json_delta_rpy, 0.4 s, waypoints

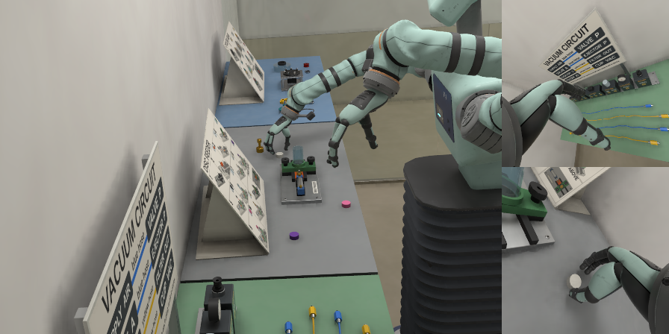R 538 -434 29, 0 0 -100, 92 38 0, 38, tips 13 14 104, 20 64 105, 6 65 106. L 400 520 441, 0 0 -100, -82 -57 0, 81, tips 13 10 103, 18 -89 104, 3 -90 105. Base. Camera 530 1565 922, 5 -90 -43, -100 -2 -7

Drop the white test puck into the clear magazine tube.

{"right": {"position": {"x": 0.0, "y": 0.7, "z": -11.8}, "grip": 0.30, "thumb": {"thumb_x": 0.1, "thumb_y": 6.0, "thumb_z": 0.0}, "index": {"index_x": 0.0, "index_y": -8.3, "index_z": 0.0}, "middle": {"middle_x": 0.0, "middle_y": -8.5, "middle_z": -0.8}}, "left": {"position": {"x": 0.2, "y": -0.1, "z": -0.1}, "rotation": {"roll": 0.0, "pitch": 0.1, "yaw": 0.0}, "thumb": {"thumb_x": -0.1, "thumb_y": 0.0, "thumb_z": 0.0}}, "base": {"forward": 0.2, "left": 0.1, "turn_left": 0.0}}
